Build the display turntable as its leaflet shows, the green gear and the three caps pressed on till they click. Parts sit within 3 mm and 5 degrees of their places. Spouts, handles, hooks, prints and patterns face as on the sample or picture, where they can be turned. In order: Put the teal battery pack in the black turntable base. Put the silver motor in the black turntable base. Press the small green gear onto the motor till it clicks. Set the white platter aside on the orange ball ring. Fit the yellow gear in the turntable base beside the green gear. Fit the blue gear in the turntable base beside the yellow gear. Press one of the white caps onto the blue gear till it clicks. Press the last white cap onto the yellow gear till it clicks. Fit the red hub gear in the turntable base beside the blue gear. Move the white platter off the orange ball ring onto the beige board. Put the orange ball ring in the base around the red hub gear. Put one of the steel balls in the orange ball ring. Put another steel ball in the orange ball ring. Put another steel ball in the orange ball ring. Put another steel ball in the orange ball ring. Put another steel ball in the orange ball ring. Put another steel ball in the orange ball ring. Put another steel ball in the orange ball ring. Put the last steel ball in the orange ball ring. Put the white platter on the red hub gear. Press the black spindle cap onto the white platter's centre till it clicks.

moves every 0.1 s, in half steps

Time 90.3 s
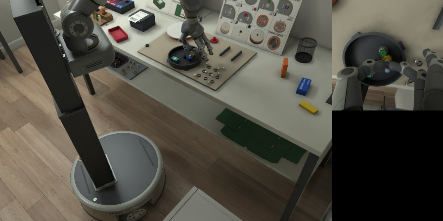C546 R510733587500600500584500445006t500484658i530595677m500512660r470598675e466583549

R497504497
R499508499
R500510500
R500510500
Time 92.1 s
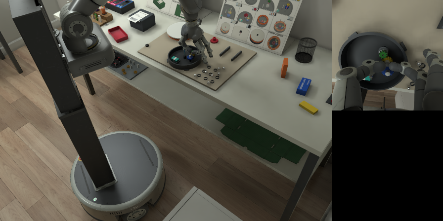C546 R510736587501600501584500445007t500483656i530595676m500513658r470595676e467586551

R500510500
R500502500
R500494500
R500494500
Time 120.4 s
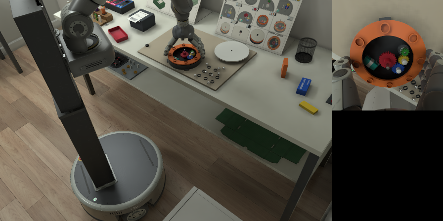C546 R499736586500600500600500491153t500398670i530598673m500602672r470598673e465582549

R500506500
Rm500491504r500498502
hold
hold
hold
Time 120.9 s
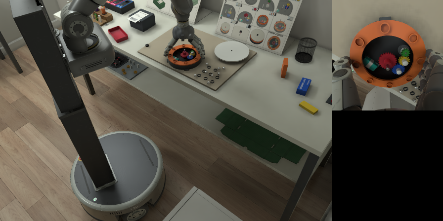C546 R499737586500600500600500491153t500398670i530598673m500601672r470598674e465583549

Rt500506503i500498501m500494503r500499500
Rt500502501i500499500m500498501
Rt500499499i500501499m500501499r500501499
Rt500498498i500502498m500502498r500503498
Rt500497498i500504498m500503498r500504498
Rt500496497i500505497m500504497r500505497
Rt500491493i500509493m500507494r500510492
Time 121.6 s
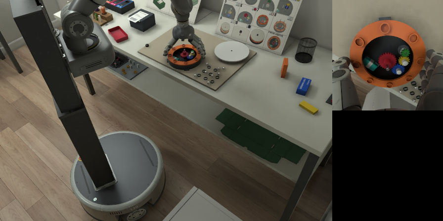C546 R499737586500600500600500492153t500395668i530601671m500604670r470602672e465582549

Rt500493494i500508494m500506495r500509493
hold
Rr500503498
hold
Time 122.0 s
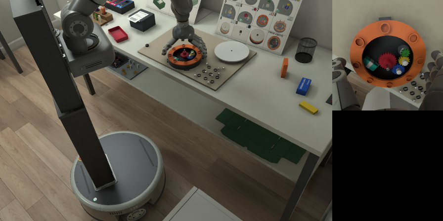C546 R499737586500600500600500492153t500388662i530609665m500610665r470610665e465582549

R500494500
R500484500i500501500
R500470500
R499458499
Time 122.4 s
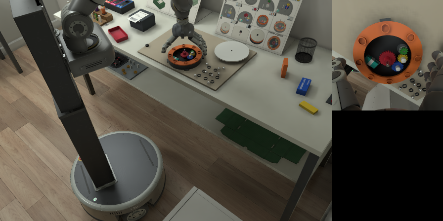C546 R499732587500600500600500491153t500388662i530610665m500610665r470610665e463580548

R500454500
R500456500
R500466500
R500480500
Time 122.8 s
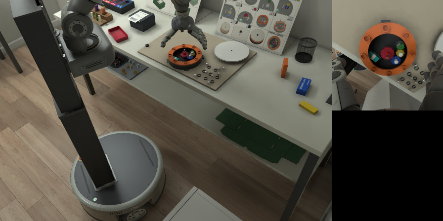C546 R499723586500600500600500492153t500388662i530610665m500610665r470610665e459574545

R500492500
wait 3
Rt500501501i500501499m500499501r500501500
Rt500505505i500505498m500494505r500505498
Rt500512509i500506498m500488509r500508496
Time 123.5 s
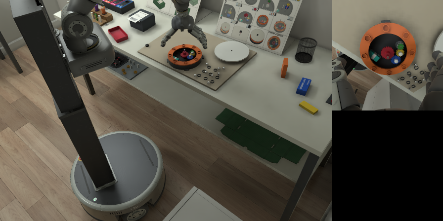C546 R499723586500600500600500492153t500389663i530611664m500609666r470612664e459574544

Rt500517512i500512493m500483511r500508496
Rt500516510i500509495m500485509r500510494
Ri500507495
hold
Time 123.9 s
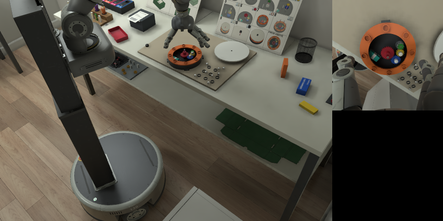C546 R499723586500600500600500492153t500405674i530624658m500592677r470624657e459574544

hold
hold
R503500494t500509500m500490500
R506500489t500512500m500487500
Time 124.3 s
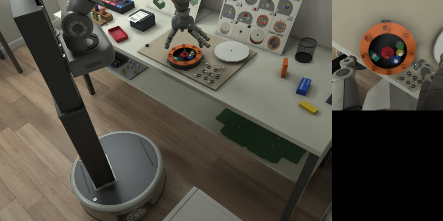C546 R499723586500600500600500492153t500409676i530624657m500588678r470625657e459574544

R510500479t500511500m500488500
R515498469500502500500t500509499m500488500
R519498459499502499500t500508499m500488500
R524500453500502497500t500507500m500488500
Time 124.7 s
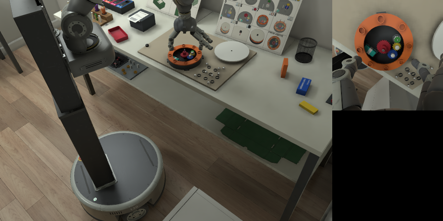C546 R502723580501600500600499491126t500422676i530624657m500571678r470625657e459573541

R527500450500502497500t500507500m500488500e507500466
R525500448t500507500m500488500
R525500448499504499500t500508500m500488500
R524500450500504497500t500508500m500488500
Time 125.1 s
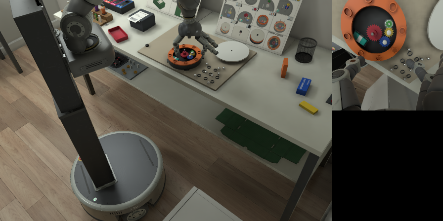C546 R508723568502600500599498489104t500430676i530624657m500557678r470625657e461573534

R525500451t500509500m500488498
R525500448499502499500t500509500m500488493
R525500448499504499500t500510500m500488488
R524500450t500510500m500487485
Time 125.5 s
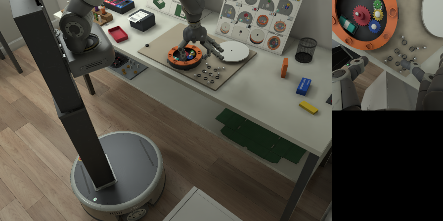C546 R514723557503600500599497487079t500439676i530624657m500541672r470625657e461574528

R524500450500502497500t500510500m500489489
R527502450500502497500t500510499m500490494
R525512451500502497500t500511493m500491498
R525524451499502499500t500512488m500488499
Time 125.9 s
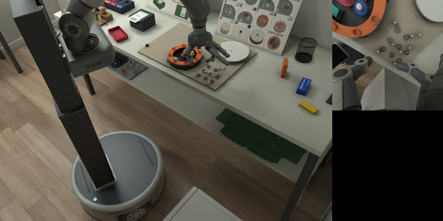C546 R520724546505600500599495485054t500451675i530624657m500528661r470625657e463575522

R524538450499502499500t500512483m500494499
R525548451500504497500t500512487m500494500
R521550458t500509492m500497500
R518546467t500507497
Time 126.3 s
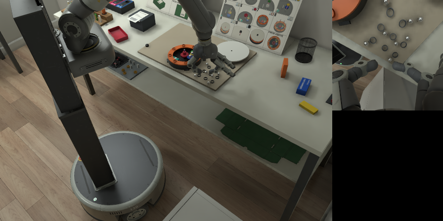C546 R525733536506600500598494483031t500467658i530624657m500520660r470625657e469582518

R512532475t500505500e517524486
R507518485499502499500t500505501e509514492
R502508493t500507501
hold
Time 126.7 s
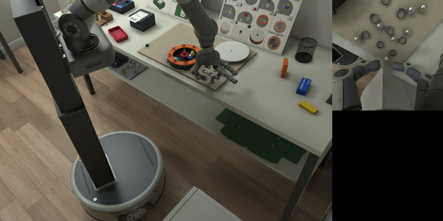C546 R527739532506600499598494483024t500473658i530624657m500519660r470625657e472586516

Rt500505500
Rt500500499m500498499
R500502500t500502500m500500499
R501510501500506500500t500501499i500500501m500498499r500499500
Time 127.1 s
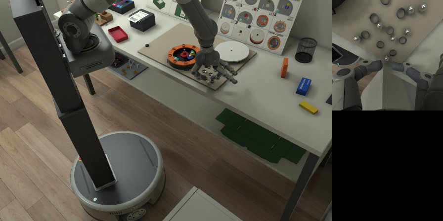C546 R527739532506600499598494483019t500476658i530624657m500518660r470625657e472586516

R500518503500514500500t500503499i500495504m500496498r500497503
R500522503501514499500t500501500i500499500m500499500r500500499
R500522503500510497500t500502500i500501499m500502501r500501499
R501516501499506499500i500503497
